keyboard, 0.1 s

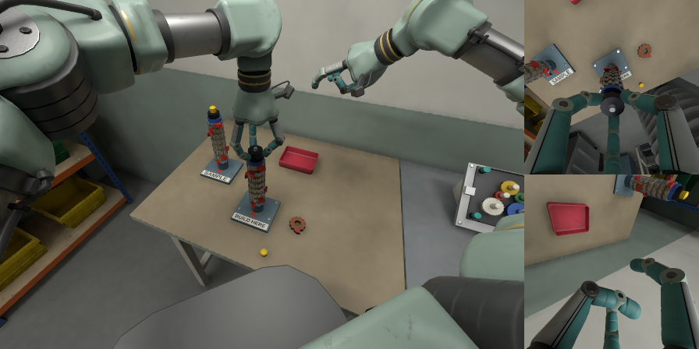R 174 239 557, -47 71 52, -47 -71 53, 55, tips 0 28 102, 34 19 147, -35 20 147. L -14 314 390, 0 100 -1, 93 0 -38, 32, tips 0 23 144, 15 -14 144, -26 -10 145. Base. Head -22 45. Camera 551, 0 71 70, 100 0 0

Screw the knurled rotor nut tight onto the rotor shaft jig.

L> x15 index 1 0 0
